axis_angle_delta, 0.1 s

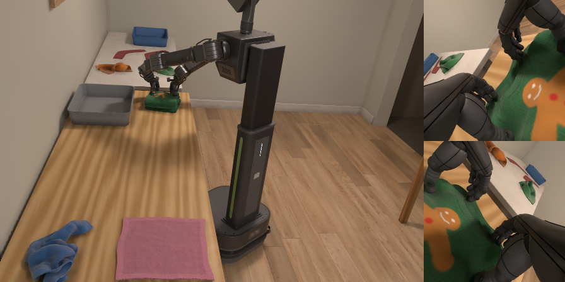R 526 66 49, 0 0 -100, 93 -38 0, 57, tips 13 3 104, 18 72 106, 3 72 105, -11 72 102, -24 74 92. L 610 151 49, 0 0 -100, -43 90 0, 56, tips 13 -3 105, 18 -72 105, 4 -71 105, -11 -72 102, -23 -74 92. Base. Camera -1306 1602 964, 61 -65 -46, -69 -72 10

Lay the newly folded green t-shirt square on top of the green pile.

right position: 0.3 -0.2 -0.1; rotation: -0.34 -0.78 0.53 0.1; gripper: 5.9; thumb: -0.1 0.0 0.0; index: 0.0 0.2 0.0; middle: 0.0 0.1 0.0; ring: 0.0 0.1 0.0; little: 0.0 0.1 0.0
left position: 0.2 -0.3 -0.1; rotation: -0.62 -0.67 -0.41 0.1; gripper: 5.8; thumb: -0.1 0.1 0.0; index: 0.0 -0.1 0.0; middle: 0.0 -0.2 0.0; ring: 0.0 0.0 0.0; little: 0.0 -0.1 0.1
base: 0.0 0.0 0.0
